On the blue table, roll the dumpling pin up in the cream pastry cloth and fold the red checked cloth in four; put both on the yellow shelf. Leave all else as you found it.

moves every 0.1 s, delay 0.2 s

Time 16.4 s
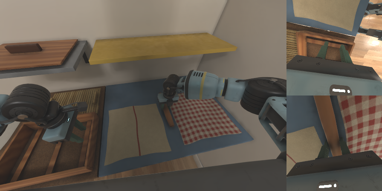C547 R538636344500600500599500514033e595557299 L439603289514599502516500401038e364544251 E494547

R498474499500503500500
R494476497500506500500
R490485493500510500500e498489502
R485492490500514500500 Le501496501
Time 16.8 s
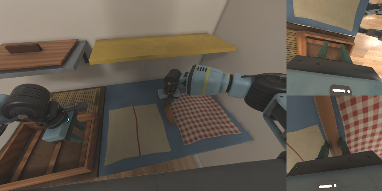C547 R537627344500600500599500511033e597553299 L439603289514599502516500401038e364544251 E494547

R483497489500517500500
R481499488500519500500
R481500488500519500500
R481500488500518501500
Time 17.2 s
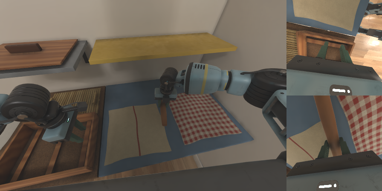C547 R531624340500600500599500489033e595551300 L439603289514599502516500401038e364542251 E494547

R482500488500518501500
R482500488500519500500
R482500488500519500500
R482500488500519500500
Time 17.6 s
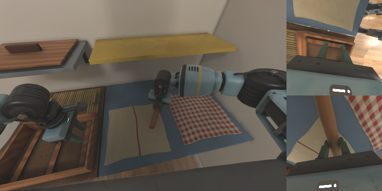C547 R523624335500600500592500461033e591551301 L439603289514599502516500401038e364542251 E494547

R482500488500518500500
R481500488500518501500
R481500488500519501500
R482500488500519500500
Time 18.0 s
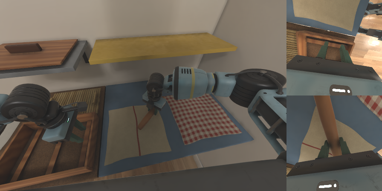C547 R515624330500600500578500437033e585552303 L439603289514599502516500401038e364543251 E494547

R482500488500518500500e485499503
R482500488500518500500
R481499488500519500500
R481500488500519501500
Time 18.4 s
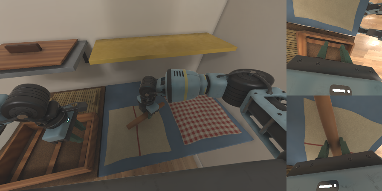C547 R507625325500600500557500418033e580553304 L439603289514599502516500401038e364543251 E494547

R482500488500518501500
R482502488500517500500
R482505488500515500500
R482512489500511500500
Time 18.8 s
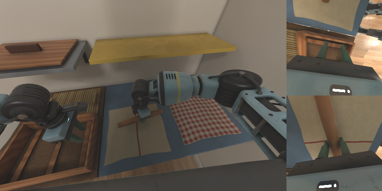C547 R498625319500600500532500405033e574554305 L439603289514599502516500401038e364543251 E494547

R484517489500506500500
R488519492
R493518495
R496513498
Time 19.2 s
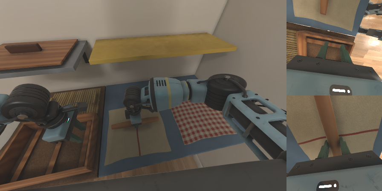C547 R491631315500600499518499402033e566558305 L439603289514599502516500401038e364543251 E494547

R499508499500500500519
hold
hold
R500500500
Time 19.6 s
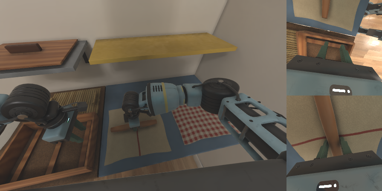C547 R490635314500600500518500402038e563562304 L439603289514599502516500401038e364543251 E494547

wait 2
R500494500
R501487500500500500486
R504479498 L503502499
R508476494 L508505497
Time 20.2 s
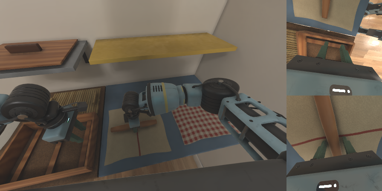C547 R490635314500600500518499402052e564561304 L439603289514599502516500401038e364543251 E494547

R519480486 L518511494
R530487477e531489500 L528518491
R539494471500501500500e538492497 L537523487500499500500
R543498468e542496494 L540525486
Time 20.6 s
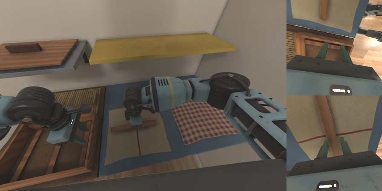C547 R492626312500600500518500402038e569556305 L442604288514599502517500401038e366544254 E494547

R543502466499500501500e543500491 L540526486
R539505468499500502500 L538529488500499500500
R529510474498500505500 L530531492
R519515480498500508500 L521533495
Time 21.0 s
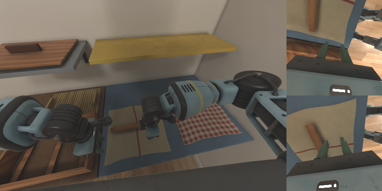C547 R511624297499600500518500402038e587554302 L460616281514599502517500402038e377550268 E494547

R509514487498500508500 L512527498
R504510493498500506500 L506518500e507509504
R501506497 L501509501
L500503501
